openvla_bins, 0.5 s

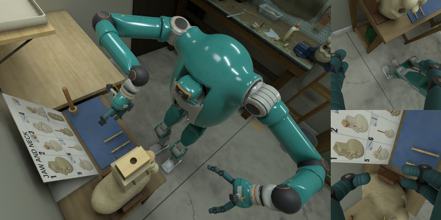R -228 42 694, -59 68 45, 33 -30 89, 46, tips 0 -32 130, 12 31 131, -12 31 131. L 178 297 650, -69 19 70, -1 -97 26, 126, tips 0 75 145, 12 -74 147, -12 -74 147. Base. Camera 1620, 20 -56 -80

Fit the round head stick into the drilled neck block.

92 78 166 165 73 111 94 128 128 128 128 128 128 128 128 128 128 128 128 128 128 128 255 128 128 128 128 128 128 128 128 128 128 128 128
